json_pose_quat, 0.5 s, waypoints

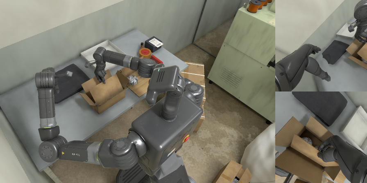R 576 -65 983, -59 1 -81, 81 4 -59, 0, tips 15 40 124, 24 54 125, 6 53 125, -10 43 56, -22 41 51. L 573 232 1207, 18 -9 -98, -92 34 -20, 96, tips 15 12 123, 21 -106 124, 4 -106 125, -13 -107 122, -28 -104 102. Base. Camera -232 426 2049, 44 -45 -78, -68 -74 5
{"right": {"position": [0.576, -0.065, 0.983], "rotation": [0.226, -0.660, -0.684, 0.213], "gripper": 0.000, "thumb": [0.015, 0.040, 0.124], "index": [0.024, 0.054, 0.125], "middle": [0.006, 0.053, 0.125], "ring": [-0.010, 0.043, 0.056], "little": [-0.022, 0.041, 0.051]}, "left": {"position": [0.573, 0.232, 1.207], "rotation": [0.048, -0.569, 0.816, -0.090], "gripper": 0.096, "thumb": [0.015, 0.012, 0.123], "index": [0.021, -0.106, 0.124], "middle": [0.004, -0.106, 0.125], "ring": [-0.013, -0.107, 0.122], "little": [-0.028, -0.104, 0.102]}, "base": [0.000, 0.000, 0.000]}

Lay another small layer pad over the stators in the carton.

{"right": {"position": [0.570, -0.065, 0.943], "rotation": [0.226, -0.660, -0.685, 0.212], "thumb": [0.015, 0.041, 0.124], "ring": [-0.011, 0.043, 0.055], "little": [-0.021, 0.041, 0.051]}}
